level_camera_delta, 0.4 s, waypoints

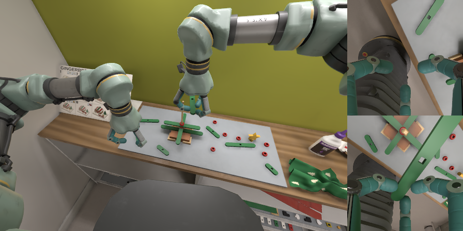R 71 332 342, 6 100 -1, 100 -6 -5, 22, tips 0 -21 132, 14 10 131, -16 9 131. L -146 428 290, 0 100 0, 17 0 99, 42, tips 0 29 133, 25 -14 133, -25 -14 132. Base. Camera 567, 0 72 69, 100 0 0

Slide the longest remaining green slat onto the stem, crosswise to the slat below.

R470494520501522500486t500505498i499495498m502494497 L500500499500499499499t500500500i500500500m500500500 B500500500
